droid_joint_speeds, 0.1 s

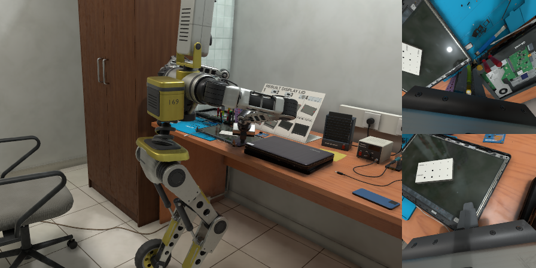R joints 79 25 -110 112 -143 45 59, 407 46 772, 37 51 -78, 79 -61 -2, 0. L joints 107 59 -117 86 -83 76 -11, 494 374 871, 6 2 -100, 59 81 5, 10. Torso joints 337. Base. Camera -671 -1324 1320, 49 82 -29, 86 -50 4

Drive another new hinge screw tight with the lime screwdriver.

[0.00, 0.00, 0.00, 0.00, 0.00, 0.00, 0.00, 1.00, -0.04, -0.03, 0.04, -0.04, 0.02, 0.04, 2.23, 1.00, 0.000, 0.000, 0.000, 0.00]
